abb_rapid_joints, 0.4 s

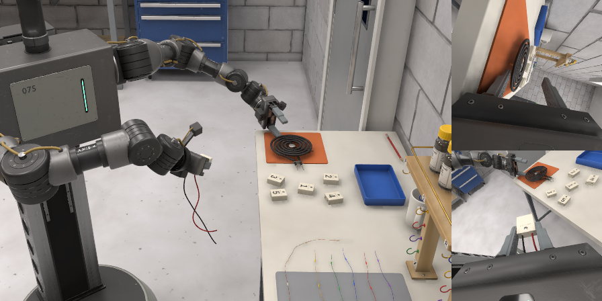R joints 85 -9 -80 74 -52 23 -112, 419 262 174, -39 72 -57, 91 41 -10, 35. L joints 111 135 -128 88 -12 46 -36, 242 706 48, 96 -16 -21, 21 -4 98, 66. Torso joints 708. Camera 1443 -380 952, -69 49 -52, 58 82 0
T_ROB_R: MoveAbsJ [84.6,-9.3,-79.9,73.6,-52.4,22.8,-111.8], vmax, fine, tool0;
T_ROB_R: g_MoveTo 34.7;
T_ROB_L: MoveAbsJ [111.3,135.0,-128.5,87.8,-11.6,45.9,-35.9], vmax, fine, tool0;
T_ROB_L: g_MoveTo 65.8;
Set_torso [707.8];

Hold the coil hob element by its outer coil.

T_ROB_R: MoveAbsJ [84.6,-9.3,-79.9,73.5,-52.4,22.9,-111.9], vmax, fine, tool0;
T_ROB_R: g_MoveTo 16.8;
T_ROB_L: MoveAbsJ [112.5,134.1,-129.1,88.5,-11.5,44.0,-35.5], vmax, fine, tool0;
